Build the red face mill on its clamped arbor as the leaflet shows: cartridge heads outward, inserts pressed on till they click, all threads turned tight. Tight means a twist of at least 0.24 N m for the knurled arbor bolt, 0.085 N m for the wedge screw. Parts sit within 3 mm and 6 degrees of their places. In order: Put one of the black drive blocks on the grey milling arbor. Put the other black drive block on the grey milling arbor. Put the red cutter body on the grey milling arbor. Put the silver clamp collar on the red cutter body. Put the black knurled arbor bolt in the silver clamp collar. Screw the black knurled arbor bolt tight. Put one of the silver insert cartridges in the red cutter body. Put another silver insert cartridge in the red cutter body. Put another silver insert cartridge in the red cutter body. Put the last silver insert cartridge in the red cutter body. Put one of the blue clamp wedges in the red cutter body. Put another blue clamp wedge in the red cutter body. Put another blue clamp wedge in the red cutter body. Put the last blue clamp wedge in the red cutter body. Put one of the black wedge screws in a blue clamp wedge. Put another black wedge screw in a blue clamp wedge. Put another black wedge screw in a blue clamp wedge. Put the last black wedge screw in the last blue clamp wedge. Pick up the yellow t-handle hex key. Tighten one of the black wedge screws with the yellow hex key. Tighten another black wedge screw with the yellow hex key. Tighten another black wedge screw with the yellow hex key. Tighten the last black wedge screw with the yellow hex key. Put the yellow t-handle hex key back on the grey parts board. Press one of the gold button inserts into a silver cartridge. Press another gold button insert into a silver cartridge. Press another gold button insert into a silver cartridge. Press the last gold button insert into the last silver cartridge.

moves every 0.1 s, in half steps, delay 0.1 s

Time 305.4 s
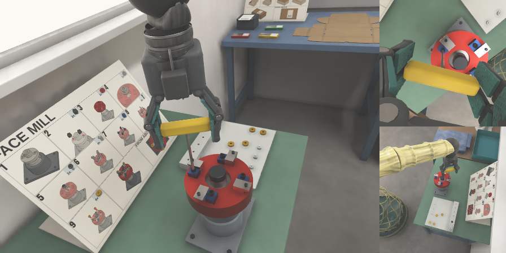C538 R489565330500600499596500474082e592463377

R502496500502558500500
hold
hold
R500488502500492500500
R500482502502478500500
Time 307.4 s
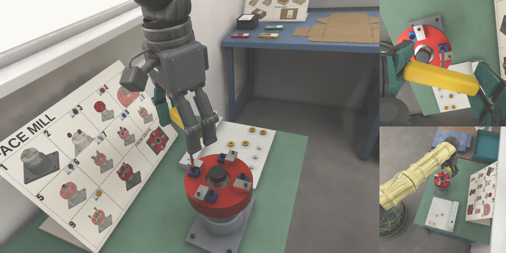C538 R490563330500600500429500570082e581488407

R500500500502396500500
R500500500500396500500e488536519
R502500500500398498500
R502502500500396500500e489532515
R500500498500398500500
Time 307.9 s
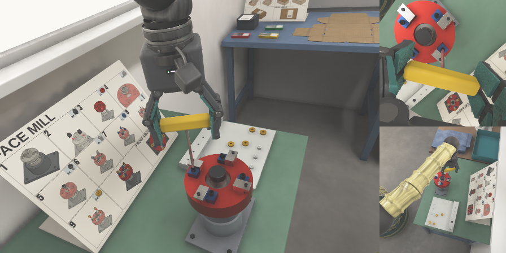C538 R490563330500600500402500479082e578498412

R502500500500396500500e491530512
R502500500500396500500e491534514
R500500500500396500500
R500500500502398500500e491528506
R501498498502398500500
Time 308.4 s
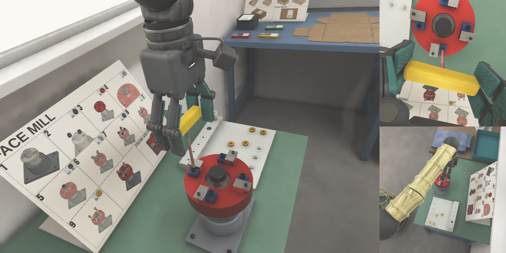C538 R490563330500600500465500406082e575506415

R500502500500428498500
R500500500500470500500
hold
R502498500500500500500
R500498500
